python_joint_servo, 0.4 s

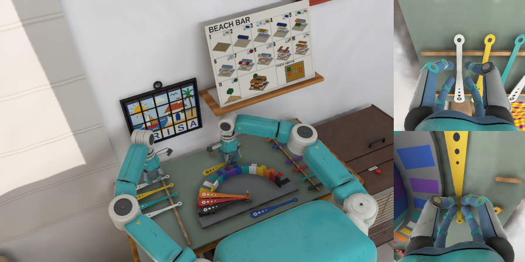R joints 111 27 -72 59 -82 99 -85, 576 -46 24, 0 0 -100, 78 -63 0, 12, tips 0 -13 122, 12 0 122, 0 13 122, -14 0 122. L joints 105 56 -71 66 -81 102 -101, 605 284 48, 0 0 -100, -71 -71 0, 32, tips 0 23 124, 23 0 123, 0 -22 123, -23 0 123. Torso joints 192. Base. Camera -361 352 1061, 73 -21 -64, -36 -93 -11
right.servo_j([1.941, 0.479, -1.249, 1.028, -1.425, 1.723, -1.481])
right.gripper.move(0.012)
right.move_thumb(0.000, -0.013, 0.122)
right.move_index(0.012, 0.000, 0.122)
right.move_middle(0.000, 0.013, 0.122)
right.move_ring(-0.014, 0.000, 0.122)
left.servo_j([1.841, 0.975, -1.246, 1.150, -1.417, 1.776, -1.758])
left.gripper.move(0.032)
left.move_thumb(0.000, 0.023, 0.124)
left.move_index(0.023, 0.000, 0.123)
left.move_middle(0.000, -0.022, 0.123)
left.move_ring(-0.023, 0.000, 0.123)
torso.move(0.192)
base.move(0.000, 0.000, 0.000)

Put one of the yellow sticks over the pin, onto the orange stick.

right.servo_j([1.904, 0.600, -1.209, 1.250, -1.470, 1.588, -1.381])
right.gripper.move(0.000)
right.move_thumb(0.000, -0.005, 0.118)
right.move_index(0.000, 0.000, 0.116)
right.move_middle(0.000, 0.001, 0.117)
right.move_ring(-0.001, 0.000, 0.116)
left.move_index(0.024, 0.000, 0.123)
